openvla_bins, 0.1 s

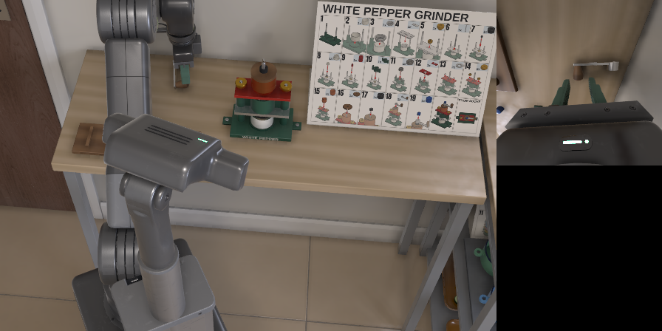R -159 -233 1817, 0 60 80, -11 -80 59, 36. Base. Camera 1372, 1 -59 -80

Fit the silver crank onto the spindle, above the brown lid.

127 131 132 128 128 130 83 128 128 128
